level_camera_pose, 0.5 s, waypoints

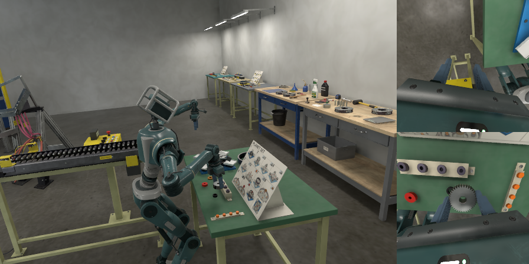R 56 716 1332, 11 99 5, 46 0 -89, 56. L -65 618 2155, 0 100 0, -19 0 -98, 50. Base. Camera 819, -2 29 96, 100 8 0
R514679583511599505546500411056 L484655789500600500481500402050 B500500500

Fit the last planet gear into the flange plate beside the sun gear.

R510673608505599511592499461046
